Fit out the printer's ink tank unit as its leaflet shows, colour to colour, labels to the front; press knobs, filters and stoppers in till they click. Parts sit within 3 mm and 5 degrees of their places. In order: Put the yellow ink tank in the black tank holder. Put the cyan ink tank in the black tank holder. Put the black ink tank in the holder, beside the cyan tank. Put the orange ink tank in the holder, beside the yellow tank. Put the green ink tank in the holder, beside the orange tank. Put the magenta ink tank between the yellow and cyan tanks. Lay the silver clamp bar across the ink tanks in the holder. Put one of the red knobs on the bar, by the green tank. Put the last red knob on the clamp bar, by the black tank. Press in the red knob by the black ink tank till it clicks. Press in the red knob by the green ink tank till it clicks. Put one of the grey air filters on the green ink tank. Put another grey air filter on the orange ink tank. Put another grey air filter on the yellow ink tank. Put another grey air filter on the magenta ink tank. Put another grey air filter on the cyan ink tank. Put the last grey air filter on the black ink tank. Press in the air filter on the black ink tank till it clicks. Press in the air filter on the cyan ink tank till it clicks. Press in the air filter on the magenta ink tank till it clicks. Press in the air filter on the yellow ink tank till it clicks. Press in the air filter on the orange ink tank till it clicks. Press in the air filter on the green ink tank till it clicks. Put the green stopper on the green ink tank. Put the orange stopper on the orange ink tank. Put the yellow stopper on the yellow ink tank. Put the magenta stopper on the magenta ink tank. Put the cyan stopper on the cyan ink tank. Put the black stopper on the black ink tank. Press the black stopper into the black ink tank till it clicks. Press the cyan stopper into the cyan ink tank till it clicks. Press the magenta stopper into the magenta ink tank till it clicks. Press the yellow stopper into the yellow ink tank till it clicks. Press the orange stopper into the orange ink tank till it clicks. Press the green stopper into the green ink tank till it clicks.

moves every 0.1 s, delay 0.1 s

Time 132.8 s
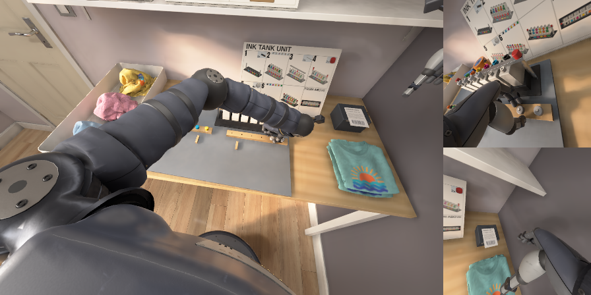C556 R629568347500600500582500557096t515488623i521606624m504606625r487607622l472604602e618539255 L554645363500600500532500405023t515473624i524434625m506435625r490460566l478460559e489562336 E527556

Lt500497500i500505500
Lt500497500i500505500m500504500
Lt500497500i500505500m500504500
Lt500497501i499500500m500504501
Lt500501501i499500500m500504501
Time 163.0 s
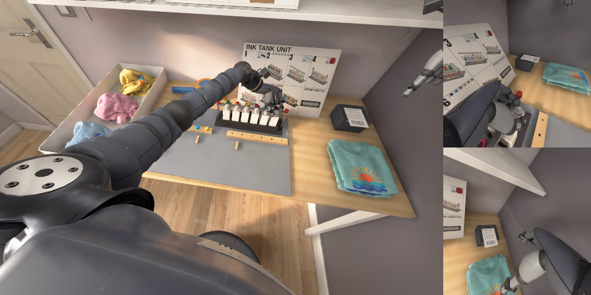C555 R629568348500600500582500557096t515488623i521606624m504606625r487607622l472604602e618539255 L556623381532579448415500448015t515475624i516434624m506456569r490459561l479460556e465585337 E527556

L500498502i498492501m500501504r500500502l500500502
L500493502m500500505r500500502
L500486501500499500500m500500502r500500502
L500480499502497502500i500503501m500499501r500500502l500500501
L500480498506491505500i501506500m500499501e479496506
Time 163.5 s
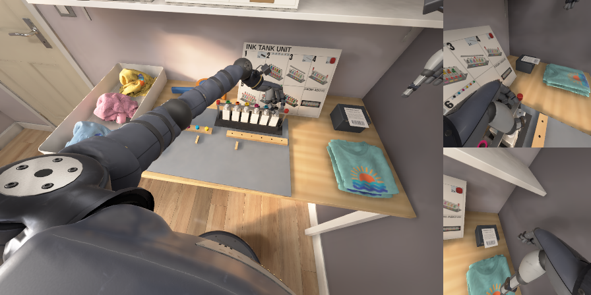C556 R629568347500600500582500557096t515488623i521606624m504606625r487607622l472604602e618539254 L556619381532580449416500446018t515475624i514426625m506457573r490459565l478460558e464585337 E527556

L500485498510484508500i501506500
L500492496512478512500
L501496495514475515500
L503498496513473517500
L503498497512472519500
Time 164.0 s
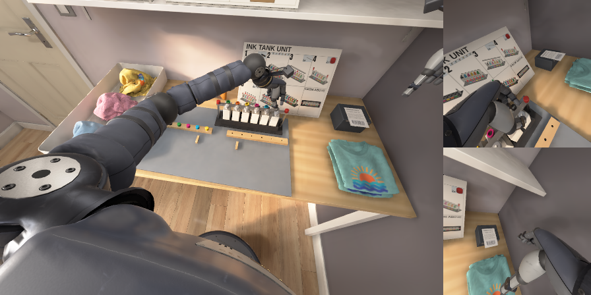C556 R629568347500600500582500557096t515488623i521606624m504606625r487607622l472604602e618539255 L556614381525595481443499418016t515475624i515432625m507456574r490460566l478460559e455580341 E527556

L504499498510473519500
L503499499508476518500
L502500500505482514500
L501500500503488510500
L500501500501494505500
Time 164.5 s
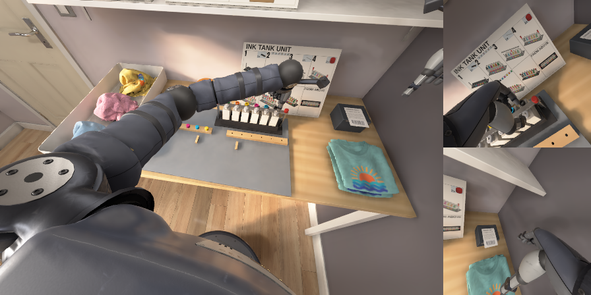C555 R629568347500600500582500557096t515488623i521606624m504606625r487607622l472604602e618539255 L556614381503600499476500403016t515475624i515432625m507456574r490460566l478460559e468576340 E527556

L500500499500498502500
L499500500
hold
hold
Lt515494500i500489501m499501504r500501501
Lt539476492i501466497m498491530r499500516l501501507
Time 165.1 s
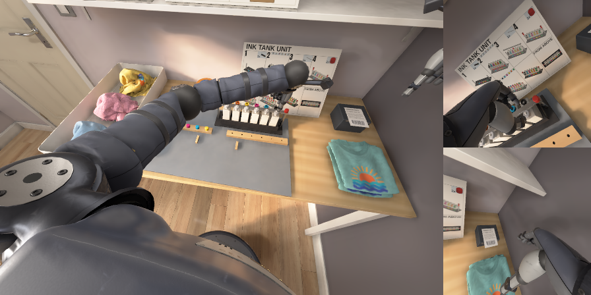C556 R629568347500600500582500557096t515488623i521606624m504606625r487607622l472604602e618539255 L556614381500600500480500402016t515475624i515432625m507456574r490460566l478460559e472575340 E527556

Lt550457477i506441484m496449551r496473548l497492531
Lt536443462i510440473m497404532r493422546l486455544
Lt504441455i509462478m500404500r493402517l479424523
Lt490461469i506485488m502442480r496426489l482429498
Lt491484487i503494494r499469483l493465488
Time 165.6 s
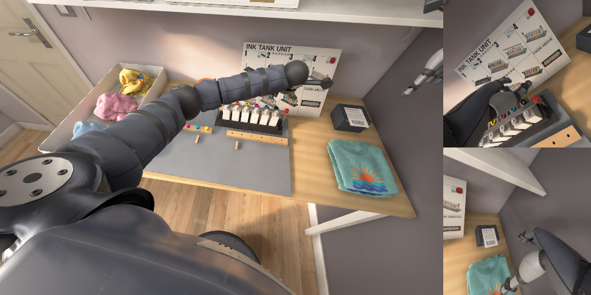C556 R629568347500600500582500557096t515488623i521606624m504606625r487607622l472604602e618539255 L556614381500600500480500402034t571416588i524363604m503370621r484392620l465421605e472575340 E527556

Lt497500501i498507507m500500499r500491492l499491493
Lt498514510i491537524m499542518r501519511l501505504
Lt488528514i490571528m500588503r504571512l507538512
Lt476540509i495580515m502594467r507596479l516571493
Lt468543496i499554502m503560454r506574453l517567468
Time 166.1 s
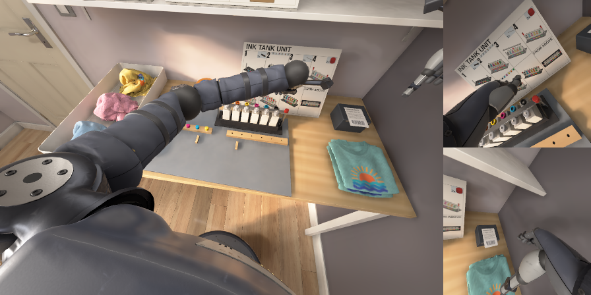C556 R629568347500600500582500557096t515488623i521606624m504606625r487607622l472604602e618539255 L556614381500600500480500402000t556411585i517394624m503397625r484387617l460395599e472575340 E527556

Lt475529494i501524497r504530453l507538460
Lt486517495i500506499l504509472
Lt495506498m500501494r500500492l503500489
L500500500501500500500t498502498m500500495l501500495
L499501498506500497500t498502498i501504499m500500496
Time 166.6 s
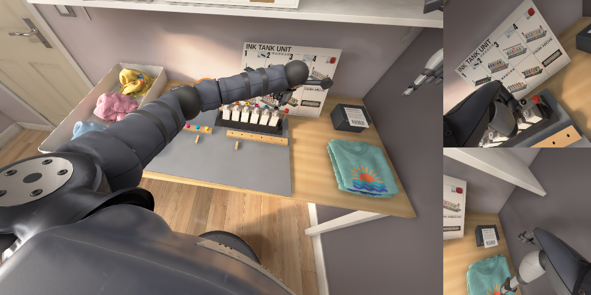C556 R629568347500600500582500557096t515488623i521606624m504606625r487607622l472604602e618539255 L556614381500600500480500402000t523454582i517448626m506457577r490460567l477461561e472575340 E527556

L497503495511500494500
L495506493516500491500
L495507492518500490500
L497507494514500492500
L499507496507500496500
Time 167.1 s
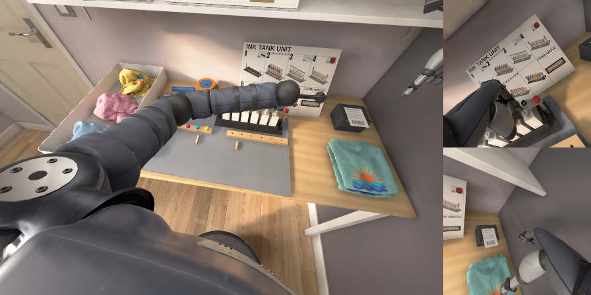C556 R629568347500600500582500557096t515488623i521606624m504606625r487607622l472604602e618539255 L555616379513596524481526405000t521455580i517452625m506457575r490460566l478462560e463583339 E527556

L500507499
L500508500
L500509500500500500500e500500500
L500511500
L499514500
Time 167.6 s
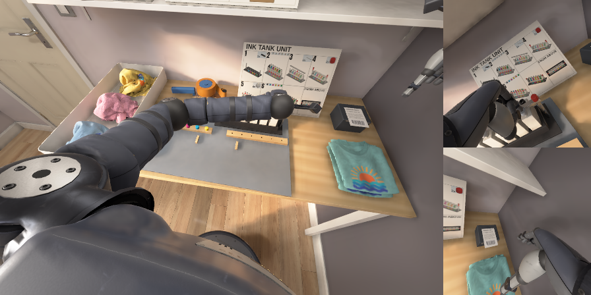C555 R629568348500600500582500557096t515488623i521606624m504606625r487607622l472604602e618539255 L555619379516595528482530406000t521455580i517451625m506457575r490460566l478462560e462584339 E527556

L500516500i500501500
hold
Li500503499
hold
hold
L498508501i500504499
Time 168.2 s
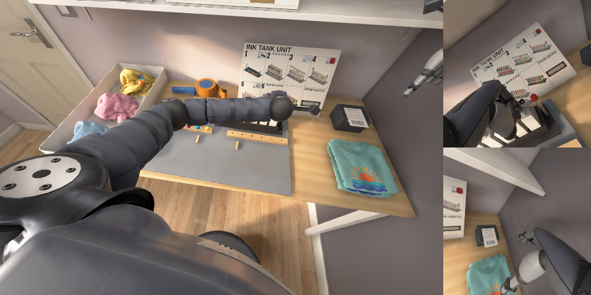C555 R629568348500600501582499557096t515488623i521606624m504606625r487607622l472604602e618539255 L556620379517594529482532407000t521455580i517450625m506457575r490460566l478462560e462584339 E527556

L495501502
L485495505
L475490506
L474491505i500499500
L481499503
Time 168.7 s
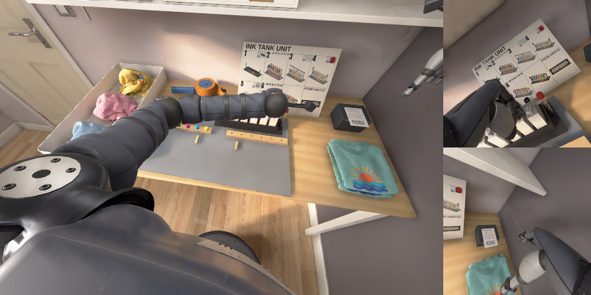C556 R629568347500600500582500557096t515488623i521606624m504606625r487607622l472604602e617539254 L549618380515595527482530406000t521456580i518454624m506457575r490460566l478462560e456583339 E527556

L491505501
L499507501
L501510501e500500500
L500512500
L498513499i499496502
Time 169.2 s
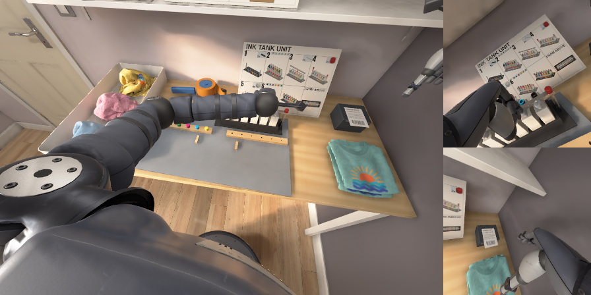C556 R629568347500600500582500557096t515488623i521606624m504606625r487607622l472604602e618539255 L545619381516595527482530406000t521456580i518455623m506457575r490460566l478462560e451584340 E527556

L499515500
L500516501
Li500499500
Li499497501
hold
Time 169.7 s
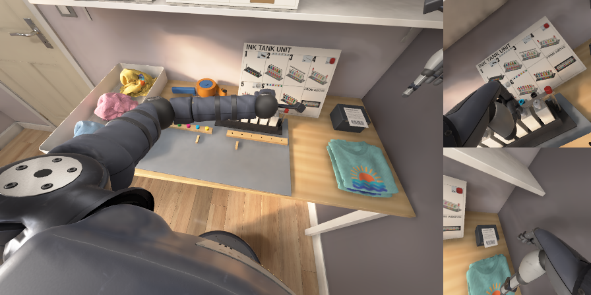C555 R629567348500600501582499557096t515488623i521606624m504606625r487607622l472604602e618539256 L546619382517594529482532407000t521456580i517453624m506457575r490460566l478462560e452584340 E527556

L499515501i499496502
L499509501i499497501
L496502502
L485495505
L473490507
L473492505i500499500
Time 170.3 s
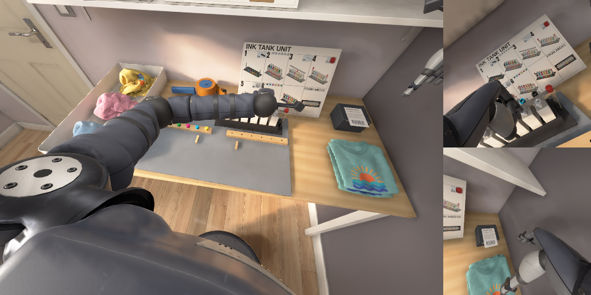C556 R629568347500600500582500557096t515488623i521606624m504606625r487607622l472604602e617538254 L541618382515595527482530406000t521456580i517452624m506457575r490460566l478462560e445583340 E527556

L481499502
L491504501
L498507501i500498501e497499500
L501510501i500498501
L500512500
